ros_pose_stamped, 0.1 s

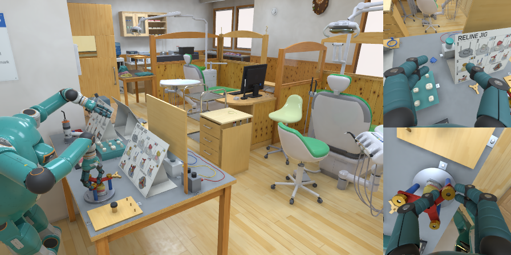R 397 -224 99, 1 -1 -100, -76 -65 -1, 29, tips 0 -24 146, 12 22 147, -12 23 147. L 484 215 314, 82 -5 -57, -3 -100 5, 73, tips 0 46 145, 12 -45 147, -12 -44 147. Base. Camera 549 -1422 801, 26 90 -35, 96 -28 -1
right_pose: {position: {x: 0.3968, y: -0.2236, z: 0.0991}, orientation: {x: -0.909, y: 0.417, z: -0.007, w: 0.000}}
right_gripper: {position: 0.0288}
right_thumb: {thumb_x: 0.0000, thumb_y: -0.0236, thumb_z: 0.1456}
right_index: {index_x: 0.0115, index_y: 0.0221, index_z: 0.1467}
right_middle: {middle_x: -0.0115, middle_y: 0.0225, middle_z: 0.1470}
left_pose: {position: {x: 0.4841, y: 0.2149, z: 0.3138}, orientation: {x: 0.886, y: -0.001, z: 0.463, w: 0.030}}
left_gripper: {position: 0.0728}
left_thumb: {thumb_x: 0.0000, thumb_y: 0.0456, thumb_z: 0.1454}
left_index: {index_x: 0.0115, index_y: -0.0445, index_z: 0.1467}
left_middle: {middle_x: -0.0115, middle_y: -0.0441, middle_z: 0.1466}
base: {forward: 0.0000, left: 0.0000, turn_left: 0.000}

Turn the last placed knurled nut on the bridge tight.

right_pose: {position: {x: 0.3971, y: -0.2232, z: 0.0992}, orientation: {x: -0.918, y: 0.396, z: -0.007, w: 0.002}}
right_gripper: {position: 0.0290}
right_thumb: {thumb_x: 0.0000, thumb_y: -0.0229, thumb_z: 0.1455}
right_index: {index_x: 0.0115, index_y: 0.0216, index_z: 0.1466}
right_middle: {middle_x: -0.0115, middle_y: 0.0226, middle_z: 0.1469}
left_gripper: {position: 0.0737}
left_thumb: {thumb_x: 0.0000, thumb_y: 0.0464, thumb_z: 0.1454}
left_index: {index_x: 0.0115, index_y: -0.0454, index_z: 0.1467}
left_middle: {middle_x: -0.0115, middle_y: -0.0444, middle_z: 0.1466}
base: {forward: -0.0001, left: 0.0001, turn_left: 0.000}
